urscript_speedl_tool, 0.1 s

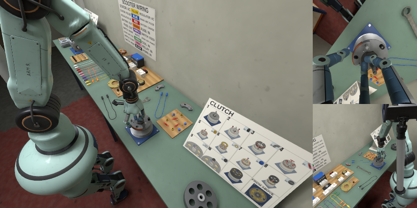R -112 604 459, 2 100 1, 61 -2 79, 28, tips 0 -49 146, 8 2 146, -8 3 146. Base. Camera 736, -1 73 68, 100 2 0

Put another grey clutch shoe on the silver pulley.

speedl(in_tool([-0.006, 0.036, -0.129, -0.03, -0.02, 1.22]), a=5)
rq_move(201)
set_thumb([0.000, -0.012, 0.000])
set_index([0.000, 0.000, 0.000])
set_middle([0.000, 0.000, 0.000])
set_base([0.000, 0.000, 0.00])
